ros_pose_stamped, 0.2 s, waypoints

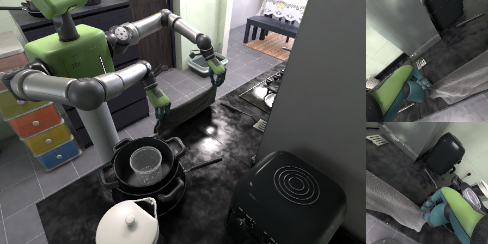R 405 118 1012, -1 -1 -100, 98 -21 0, 0, tips 16 35 124, 22 49 125, 7 49 126, -13 47 122, -28 49 110. L 478 453 1014, 1 0 -100, -98 20 -1, 0, tips 14 -37 125, 19 -54 126, 3 -51 126, -13 -47 122, -27 -49 109. Camera 917 -414 1659, -44 58 -69, 81 59 -3
right_pose: {position: {x: 0.4052, y: 0.1181, z: 1.0124}, orientation: {x: 0.779, y: 0.627, z: -0.004, w: 0.000}}
right_gripper: {position: 0.0000}
right_thumb: {thumb_x: 0.0155, thumb_y: 0.0350, thumb_z: 0.1237}
right_index: {index_x: 0.0222, index_y: 0.0489, index_z: 0.1252}
right_middle: {middle_x: 0.0071, middle_y: 0.0487, middle_z: 0.1260}
right_ring: {ring_x: -0.0128, ring_y: 0.0465, ring_z: 0.1220}
right_little: {little_x: -0.0279, little_y: 0.0486, little_z: 0.1096}
left_pose: {position: {x: 0.4784, y: 0.4526, z: 1.0144}, orientation: {x: -0.633, y: 0.774, z: -0.004, w: 0.004}}
left_gripper: {position: 0.0000}
left_thumb: {thumb_x: 0.0144, thumb_y: -0.0372, thumb_z: 0.1250}
left_index: {index_x: 0.0195, index_y: -0.0536, index_z: 0.1264}
left_middle: {middle_x: 0.0034, middle_y: -0.0508, middle_z: 0.1262}
left_ring: {ring_x: -0.0125, ring_y: -0.0469, ring_z: 0.1217}
left_little: {little_x: -0.0272, little_y: -0.0489, little_z: 0.1094}

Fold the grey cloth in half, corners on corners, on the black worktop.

right_pose: {position: {x: 0.4344, y: 0.1139, z: 0.9933}, orientation: {x: 0.779, y: 0.627, z: -0.003, w: 0.001}}
right_gripper: {position: 0.0001}
right_thumb: {thumb_x: 0.0184, thumb_y: 0.0648, thumb_z: 0.1106}
right_index: {index_x: 0.0191, index_y: 0.0314, index_z: 0.1164}
right_middle: {middle_x: 0.0051, middle_y: 0.0386, middle_z: 0.1204}
right_ring: {ring_x: -0.0128, ring_y: 0.0473, ring_z: 0.1219}
right_little: {little_x: -0.0278, little_y: 0.0485, little_z: 0.1096}
left_pose: {position: {x: 0.5076, y: 0.4484, z: 0.9962}, orientation: {x: -0.633, y: 0.774, z: -0.004, w: 0.005}}
left_thumb: {thumb_x: 0.0195, thumb_y: -0.0715, thumb_z: 0.1084}
left_index: {index_x: 0.0195, index_y: -0.0331, index_z: 0.1174}
left_middle: {middle_x: 0.0045, middle_y: -0.0402, middle_z: 0.1209}
left_ring: {ring_x: -0.0125, ring_y: -0.0471, ring_z: 0.1217}
left_little: {little_x: -0.0271, little_y: -0.0488, little_z: 0.1094}
